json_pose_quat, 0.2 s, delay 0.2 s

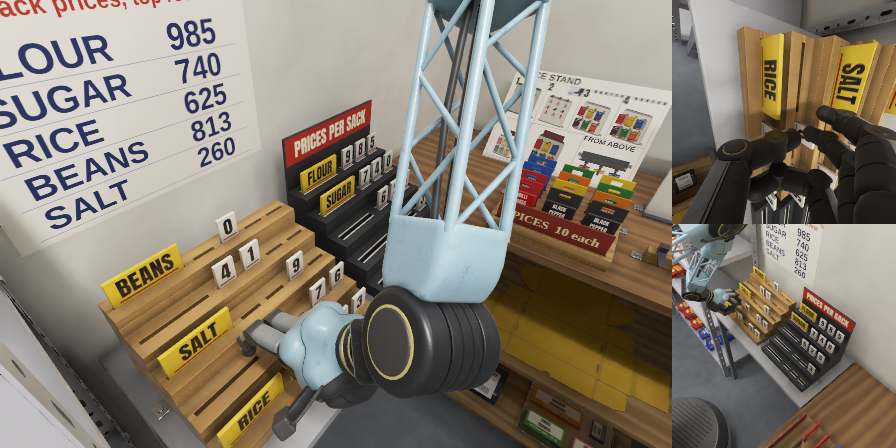R 620 -43 902, 61 -18 -77, 74 -22 64, 4, tips 0 9 163, 30 51 178, 0 37 179, -30 -25 119. Camera 456 196 1364, 29 -74 -61, -93 -37 1
{"arm": {"position": [0.620, -0.043, 0.902], "rotation": [0.272, 0.754, 0.562, 0.204], "gripper": 0.004, "thumb": [0.000, 0.009, 0.163], "index": [0.030, 0.051, 0.178], "middle": [0.000, 0.037, 0.179], "ring": [-0.030, -0.025, 0.119]}}

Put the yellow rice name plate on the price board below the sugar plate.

{"arm": {"position": [0.626, 0.017, 0.885], "thumb": [0.000, 0.009, 0.162], "middle": [0.000, 0.037, 0.178]}}
